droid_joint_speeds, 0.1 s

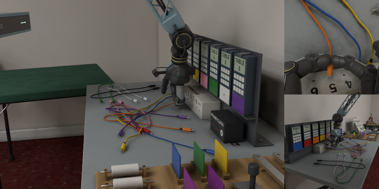R joints 16 68 26 86 -15 34 -93, 779 91 22, -5 27 -96, -18 94 28, 0, tips 0 -13 158, 30 95 176, 0 7 161, -30 96 176. Torso joints 628. Base. Camera 705 -1193 411, -5 96 -27, 100 4 -3

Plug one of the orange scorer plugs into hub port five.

[0.00, -0.01, 0.00, 0.01, 0.00, 0.00, 0.00, 1.00, 0.000, 0.012, -0.008, 0.000, 0.010, -0.001, 0.000, -0.009, -0.009, 0.000, 0.014, -0.008, 0.000, 0.000, 0.000, 0.00]
